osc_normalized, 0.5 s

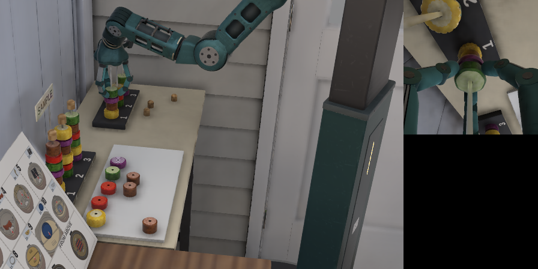R 584 77 106, 0 0 -100, -87 49 0, 33, tips 0 -25 152, 21 12 152, -22 13 152. Base. Camera -451 1400 894, 42 -77 -48, -86 -51 6

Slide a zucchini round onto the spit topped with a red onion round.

[0.000, -0.001, -0.003, 0.000, 0.000, 0.000, 0.52, 0.000, -0.032, 0.007, 0.046, 0.033, 0.015, -0.049, 0.036, 0.020, 0.000, 0.000, 0.000]
